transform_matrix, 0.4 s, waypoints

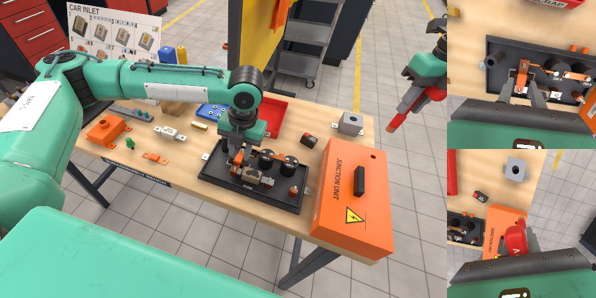R 641 -257 216, 0 0 -100, 37 -93 0, 21. L 497 104 74, 0 1 -100, -7 -100 -1, 34. Base. Camera 129 24 542, 60 21 -77, 32 -95 0
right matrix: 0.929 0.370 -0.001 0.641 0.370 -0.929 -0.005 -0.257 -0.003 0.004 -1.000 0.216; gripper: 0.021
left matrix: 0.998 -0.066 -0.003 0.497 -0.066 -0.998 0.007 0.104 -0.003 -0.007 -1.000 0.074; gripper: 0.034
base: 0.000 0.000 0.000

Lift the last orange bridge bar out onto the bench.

right matrix: 0.929 0.370 -0.001 0.641 0.370 -0.929 -0.005 -0.256 -0.003 0.004 -1.000 0.216; gripper: 0.000
left matrix: 0.998 -0.066 -0.002 0.497 -0.066 -0.998 0.006 0.104 -0.002 -0.006 -1.000 0.053
